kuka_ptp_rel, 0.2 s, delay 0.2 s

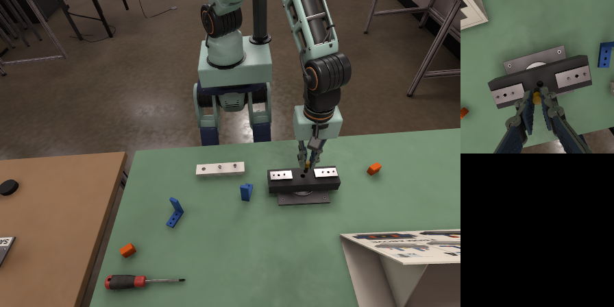R joints -32 34 -9 98 7 48 20, 492 222 120, 0 0 -100, 0 -100 0, 13. Torso joints 405. Base. Camera 925 68 705, -63 -8 -77, 0 99 -10

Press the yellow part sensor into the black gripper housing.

PTP_REL {A1 0.28, A2 0.49, A3 0.02, A4 -0.07, A5 0.08, A6 -0.44, A7 -0.31}
GRIP(0.0)
